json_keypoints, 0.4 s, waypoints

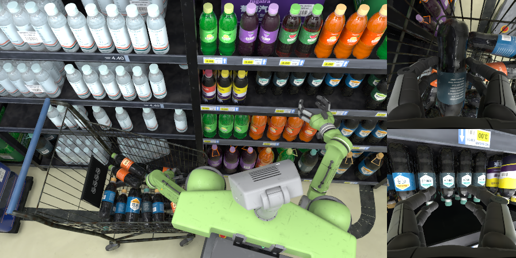R 605 -120 1189, 85 46 -26, -48 88 0, 60, tips 18 -38 147, 18 38 147, -18 38 146, -18 -37 146. L 289 433 671, 37 -22 -90, -88 -38 -27, 50, tips 19 34 146, 18 -32 146, -18 -35 145, -18 37 146. Base. Camera -250 86 2432, 43 17 -88, 27 -96 -5
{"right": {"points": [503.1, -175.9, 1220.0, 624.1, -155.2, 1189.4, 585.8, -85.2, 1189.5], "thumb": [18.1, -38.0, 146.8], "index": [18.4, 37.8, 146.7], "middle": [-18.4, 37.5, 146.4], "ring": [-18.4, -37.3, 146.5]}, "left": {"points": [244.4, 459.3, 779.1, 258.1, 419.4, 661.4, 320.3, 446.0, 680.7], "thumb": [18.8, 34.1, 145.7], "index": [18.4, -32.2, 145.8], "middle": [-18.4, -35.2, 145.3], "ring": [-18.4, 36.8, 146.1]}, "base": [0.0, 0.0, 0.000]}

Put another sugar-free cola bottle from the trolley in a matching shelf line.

{"right": {"points": [492.5, -152.7, 1194.6, 620.5, -129.7, 1167.0, 553.3, -37.1, 1169.8], "thumb": [18.1, -56.7, 146.9], "index": [18.4, 56.8, 146.8], "middle": [-18.4, 56.7, 146.5], "ring": [-18.4, -56.6, 146.6]}, "left": {"points": [247.3, 477.6, 824.0, 264.7, 447.0, 706.0, 316.4, 456.7, 724.2], "thumb": [18.4, -2.5, 131.6], "index": [18.4, 16.5, 122.4], "middle": [-18.4, 15.7, 122.4], "ring": [-18.4, -14.1, 123.5]}, "base": [0.1, 0.0, 0.000]}
